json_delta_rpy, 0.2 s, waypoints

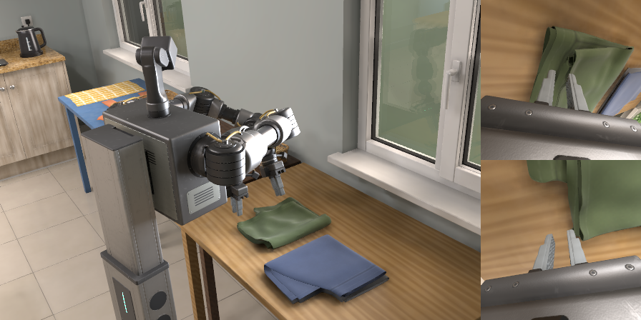R 373 74 815, 0 -2 -100, -17 -99 2, 22. L 562 31 828, -8 -44 -89, -14 -88 45, 20. Base. Camera -721 -1240 1836, 59 68 -43, 73 -68 -8

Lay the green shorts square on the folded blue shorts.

{"right": {"position": {"x": -0.5, "y": -4.1, "z": 27.8}, "rotation": {"roll": 0.4, "pitch": -0.1, "yaw": 0.0}}, "left": {"position": {"x": -1.7, "y": -2.0, "z": 22.1}, "rotation": {"roll": 3.4, "pitch": -0.9, "yaw": 0.0}}}
